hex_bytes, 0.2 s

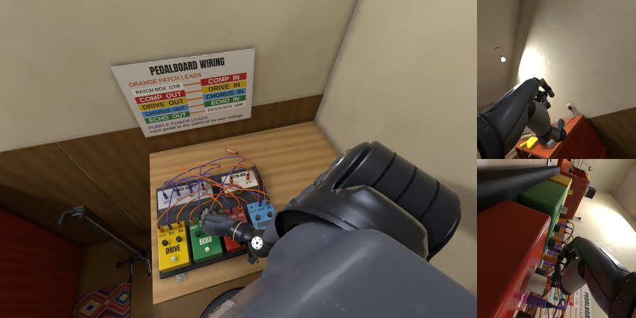R -98 662 304, -32 35 88, -95 -7 -32, 0, tips 17 42 105, 20 49 108, 7 45 63, -10 42 56, -22 41 51. L -537 313 46, -62 50 60, 36 86 -35, 33, tips 15 -13 110, 15 -80 110, 7 -43 74, -10 -40 66, -21 -39 60. Base. Head -46 52. Camera 751, 0 79 62, 100 0 0

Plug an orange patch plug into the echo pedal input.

81980880D800800800FFF8008008008008008008008008008008177F5800800800800800800800800800A53800800800800800800800800800800800800800800800800800800800800
